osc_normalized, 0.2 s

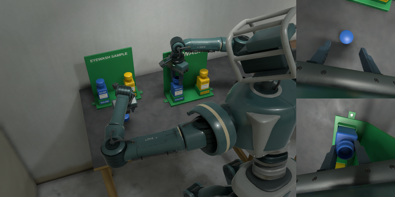R 508 20 133, -2 0 -100, 98 19 -2, 41. L 502 335 84, 41 -10 -91, -23 -97 0, 69. Base. Camera -393 670 997, 66 -35 -66, -51 -86 -6

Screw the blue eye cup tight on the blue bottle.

[0.000, 0.000, 0.000, -0.008, -0.002, -0.657, 0.37, 0.000, 0.000, 0.000, 0.000, 0.000, 0.000, -0.25, 0.000, 0.000, 0.000]
